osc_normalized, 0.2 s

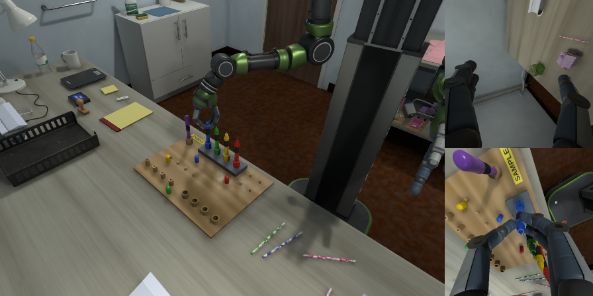R 387 -438 144, 0 0 -100, -89 46 0, 7, tips 0 -13 145, 12 10 147, -12 12 147. L 546 222 406, 86 0 -51, -51 0 -86, 126, tips 0 75 145, 12 -74 147, -12 -74 147. Base. Camera 1047 142 775, -60 -46 -65, -60 80 -1

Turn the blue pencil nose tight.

[-0.003, -0.001, 0.002, 0.000, 0.000, 0.000, 1.00, 0.000, -0.014, 0.004, 0.000, 0.011, 0.000, 0.000, 0.000, 0.000, 0.000, 0.000, 0.000, 0.000, 0.000, 0.000, -1.00, 0.000, 0.000, 0.000, 0.000, 0.000, 0.000, 0.000, 0.000, 0.000, 0.000, 0.000, 0.000]
